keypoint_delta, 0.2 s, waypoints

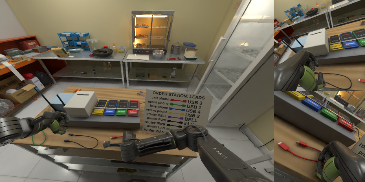R -76 632 249, -18 98 0, 7 1 100, 0, tips 18 37 106, 19 52 107, 7 44 65, -10 42 59, -22 40 53. L -349 431 244, 23 97 9, 35 0 -93, 10, tips 18 -30 106, 18 -65 107, 6 -44 74, -10 -40 66, -21 -39 59. Base. Head 4 39. Camera 629, 0 63 78, 100 0 0

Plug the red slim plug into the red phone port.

R500500500500500490501500510t500493501i498512501m500499505r500499506l500499504 L500500500502500496498500504t500500500i500500500m500500500r500500500l499500500 B500500500
